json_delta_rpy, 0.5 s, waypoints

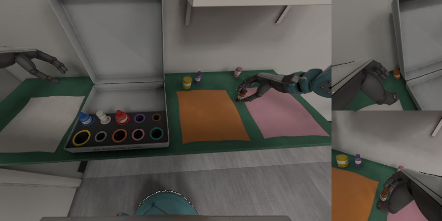R 557 -323 42, 6 41 -91, 99 -15 0, 42, tips 15 18 124, 21 75 125, 4 75 126. L 583 393 122, 8 -49 -87, -99 -17 0, 53, tips 15 -13 124, 21 -81 125, 4 -81 126. Base. Camera 235 0 374, 59 0 -81, 0 -100 0

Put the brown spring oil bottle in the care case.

{"right": {"position": {"x": 0.0, "y": 0.2, "z": -0.5}, "grip": 0.30, "thumb": {"thumb_x": 0.1, "thumb_y": 6.3, "thumb_z": 0.0}, "index": {"index_x": 0.0, "index_y": -7.6, "index_z": 0.0}, "middle": {"middle_x": 0.0, "middle_y": -8.8, "middle_z": 0.0}}, "left": {"position": {"x": 0.2, "y": -0.1, "z": 0.2}, "grip": 0.56, "thumb": {"thumb_x": 0.2, "thumb_y": 0.3, "thumb_z": 0.0}, "index": {"index_x": 0.0, "index_y": -0.2, "index_z": 0.0}, "middle": {"middle_x": 0.0, "middle_y": 0.1, "middle_z": 0.0}}, "base": {"forward": 0.0, "left": -0.2, "turn_left": 0.0}}
